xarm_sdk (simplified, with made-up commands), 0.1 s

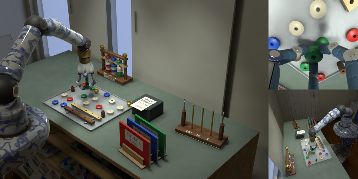R 602 203 75, 1 1 -100, -36 93 1, 26, tips 0 -20 146, 18 10 145, -20 12 146. Base. Camera -457 -1228 1029, 61 62 -49, 71 -71 -1
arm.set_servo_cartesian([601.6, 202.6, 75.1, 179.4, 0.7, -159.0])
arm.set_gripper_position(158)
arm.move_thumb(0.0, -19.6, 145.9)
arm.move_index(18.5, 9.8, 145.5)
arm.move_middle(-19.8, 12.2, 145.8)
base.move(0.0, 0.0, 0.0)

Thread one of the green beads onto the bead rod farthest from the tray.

arm.set_servo_cartesian([606.8, 136.6, 99.3, 179.4, 0.1, -164.7])
arm.set_gripper_position(71)
arm.move_thumb(0.0, -9.8, 141.7)
arm.move_index(7.0, 4.4, 140.6)
arm.move_middle(-7.4, 4.6, 139.8)
base.move(0.0, -0.1, 0.0)
